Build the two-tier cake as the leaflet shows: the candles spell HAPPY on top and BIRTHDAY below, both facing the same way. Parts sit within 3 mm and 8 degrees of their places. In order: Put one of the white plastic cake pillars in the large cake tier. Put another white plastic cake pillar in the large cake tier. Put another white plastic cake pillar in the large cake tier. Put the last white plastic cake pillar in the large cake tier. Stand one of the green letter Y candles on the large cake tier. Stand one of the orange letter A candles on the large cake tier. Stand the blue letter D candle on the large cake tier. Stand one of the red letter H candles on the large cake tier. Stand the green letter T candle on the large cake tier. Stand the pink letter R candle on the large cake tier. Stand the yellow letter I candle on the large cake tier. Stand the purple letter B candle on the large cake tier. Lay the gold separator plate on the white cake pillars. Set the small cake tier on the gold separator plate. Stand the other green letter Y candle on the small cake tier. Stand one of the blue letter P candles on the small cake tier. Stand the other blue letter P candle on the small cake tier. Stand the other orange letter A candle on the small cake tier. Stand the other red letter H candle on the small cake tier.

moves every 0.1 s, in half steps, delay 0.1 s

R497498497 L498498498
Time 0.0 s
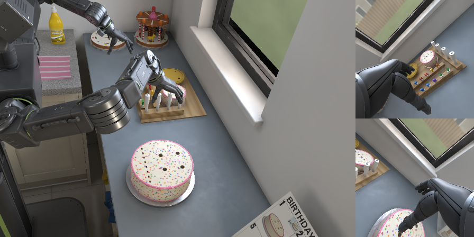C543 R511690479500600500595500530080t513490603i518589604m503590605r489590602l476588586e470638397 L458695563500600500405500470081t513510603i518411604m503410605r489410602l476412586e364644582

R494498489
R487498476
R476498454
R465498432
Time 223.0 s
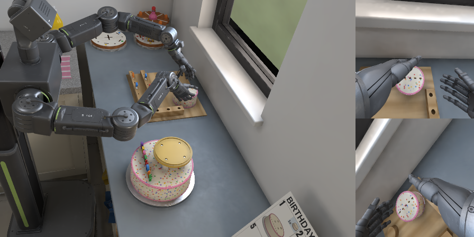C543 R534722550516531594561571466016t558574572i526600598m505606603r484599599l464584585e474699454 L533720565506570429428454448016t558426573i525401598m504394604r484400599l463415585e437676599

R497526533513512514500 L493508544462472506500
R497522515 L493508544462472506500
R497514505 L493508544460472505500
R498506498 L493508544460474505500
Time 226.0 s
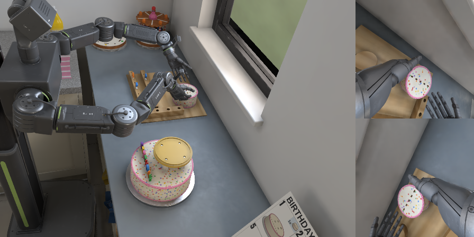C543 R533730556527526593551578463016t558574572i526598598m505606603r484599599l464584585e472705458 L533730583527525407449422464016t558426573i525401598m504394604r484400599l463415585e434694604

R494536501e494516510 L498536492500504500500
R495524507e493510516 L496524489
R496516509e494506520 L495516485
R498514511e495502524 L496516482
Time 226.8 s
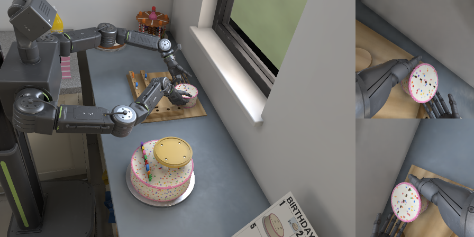C543 R533739559529526592550578462016t558574572i526598598m505607603r484599599l464584585e471707463 L533739580525526407448422465017t558426573i525401598m505393603r484400599l463415585e434697603

R498502509m499498501 L497502484m499502501
R498500511m499497502 L499500484m499503501e507494494
R498500511m498496502 L499500484m498504502
R498500511m498494503 L499500484m498506503
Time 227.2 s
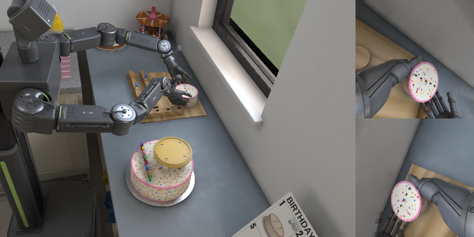C543 R533739560529527592550578461018t558574572i526599598m506610601r484600599l464584585e470707465 L533739578525526407448422464018t558426573i525401598m507391601r484400599l463415585e434696603

R498500511r499499500 L499500484m497507503
Rm497492504 Lm497508504r500500499
R496498509 L497498484m496508504
R496494509m497491505 L497496486i500501501
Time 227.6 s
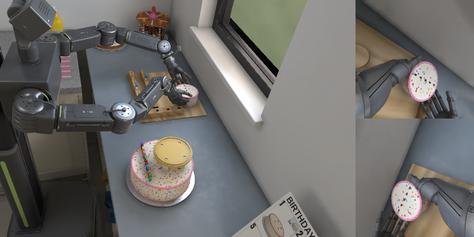C543 R533739561530528591549577460018t558574572i526599598m506609601r483600598l464584585e470707466 L533739578526527407448423463018t558426573i525400597m507390601r484400599l463415585e434696603

R495490507i499500500r500499501 L497490486m496509505
R495486507m497490505 L497486486i500502501r500500501
R495480505m497488506 L497480486m496510505
R495474505m498487506 L497476488m497512506
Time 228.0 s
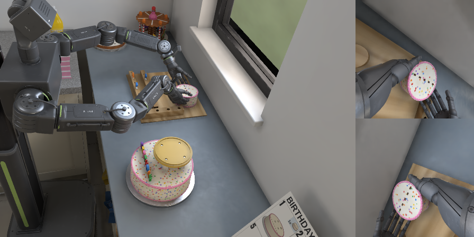C543 R533738561530528591549577460018t558574572i525599598m504610601r483601598l464584585e470706466 L533738577526527407449422463019t558426573i525400597m504389601r484400598l463415585e434695603

R495472505i501500500m500486506 L496472489i500503501m499513506
R495472505r502497502 L495474487m500514507r501501500
Rm501485507 L495480487m500515507
R495486503m501484507 Lm501516507
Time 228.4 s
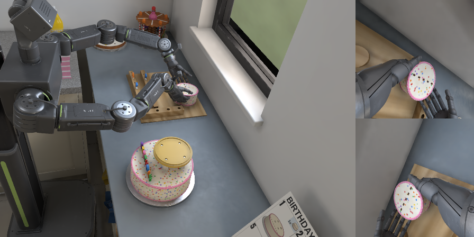C543 R533735562530528591549578460018t558574572i526599598m503609602r483600599l464584585e470704466 L533735577526527407449422463018t558426573i525401598m502390601r483400599l463415585e434693604

Rm501484507r502497501 Lm501517507r501501500
Rm502484507 Lm501518507
Rm502484506 L497494488m501518507
Rm502484506 Lm502518507
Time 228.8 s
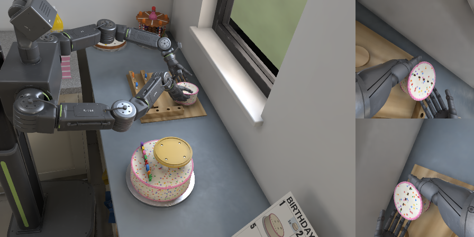C543 R533734562530528591549578460017t558574572i526599598m504607603r484599599l464584585e470704466 L533734577525527407449422463017t558426573i525402598m503392602r484401599l463415585e433693604

Rm501484506 Lm502518507r499500500
hold
Rm501484506 L497494488i500499500
Lm501517506
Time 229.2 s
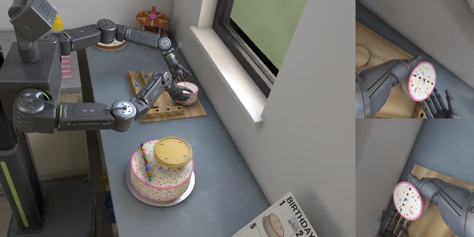C543 R533734562530528591549578460016t558574572i526599598m505606603r485598599l464584585e470704466 L533734577525527407449422463015t558426573i525403598m504394603r484401599l463415585e434693604

Lm501517506
R495490505r499500500 L497490488i500499500
R495480505m500485505e497486507 L497480488e507490492
R495466505e497472507 L497466488e507478494
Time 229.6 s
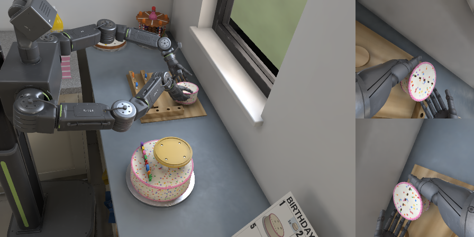C543 R533734562530528591549578460016t558574572i526599598m505606604r484598599l464584585e470704466 L533734577525527407449422463016t558426573i526401598m504395603r483401599l463415585e434693604

R495450503r500501500e497462507 L496450489e507466494
R493440504r500501500e497454507 L496440489m501516506e507456494
R493440504e497452507 L496440489e507454494
R493446504e497454507 L497446488e509458492
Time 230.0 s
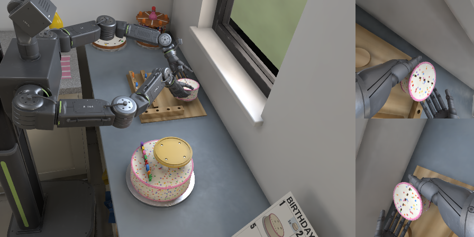C543 R533726562530528591549578460015t558574572i526599598m505605604r484599599l464584585e471696466 L533726577526527407449422463016t558426573i526401598m505395604r483401599l463415585e433685604

R495448503m500486505e497454507 L497446488e509458492
R495448503m500487505e497456507 L497448488e509458492
R495448503e497456507 L497448488e507458492
R493452504e495458507 L497452488m501515506e509462492
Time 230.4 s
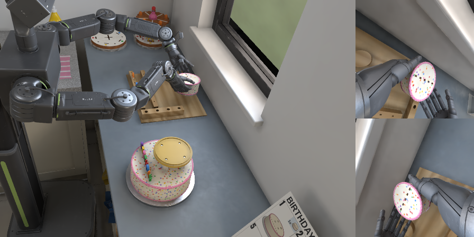C543 R533718562530528591549578460016t558574572i526599598m504605604r484599599l464584585e471688466 L533718577525527407449422463016t558426573i526401598m505395604r483401599l463415585e433677604

R495446503e495452507 L497444488m501514505e509456492
R495440503e495448507 L497438488e507450492
R495438503m501487505e498444509 L496438489e507448492
R493440504e498446509 L496440489e507450492
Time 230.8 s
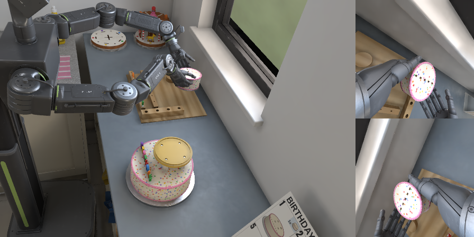C543 R533710562530528591549578460016t558574572i526599598m504605604r484600599l464584585e471680466 L533710577525527407449422464015t558426573i526401598m505396604r483401599l463415585e433669604

R493440504e498448509 L496442489m500513505e509452492
R493442506e496450509 L498442490e509452492
R495444505e496450509 L498442490e509454492
R495446503e497452507 L497444488m501513505e509454492
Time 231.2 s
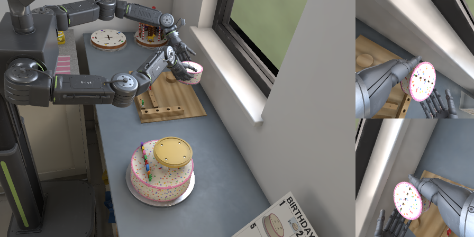C543 R533701562530528591549578460016t558574572i526599598m505605604r484600599l464584585e471671466 L533701577525527407449422464016t558426573i526401598m505395604r483401599l463415585e433660604

R495450503e497456507 L496450489e509460492
R495458503e495464507 L496460489m501513504e509466492
R495472503e493474508 L496472489e510478490
Re493486508
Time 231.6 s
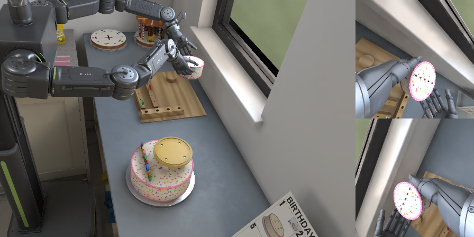C543 R533694562530528591549578461016t558574572i526599598m505605604r484600599l464584585e470664466 L533694577525527407449422464016t558426573i526401598m505395604r483401599l463415585e433653604

Lm500512505
hold
hold
hold
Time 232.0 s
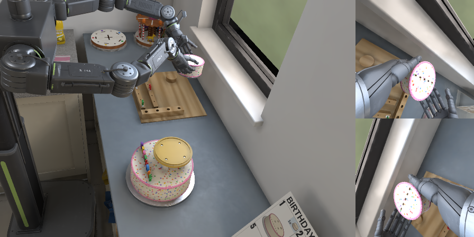C543 R533693562530528591549578461016t558574572i526599598m505605604r484600599l464584585e470663466 L533693577525527407449422464017t558426573i526401598m504393603r483401599l463415585e433653604

Rm501488504
hold
Lm501515505 B499499499
B499497497
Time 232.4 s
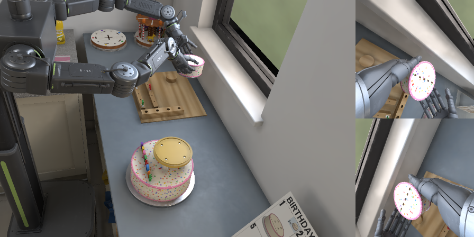C543 R533693562530528591549578461016t558574572i526599598m505605603r484600599l464584585e470663466 L533693577525527407449422464017t558426573i526401598m504393603r483401599l463415585e433653604

B498496496
R494494499 Lm501514505 B497495495
Rm500488505 B496493493
Lm501513505 B496492492
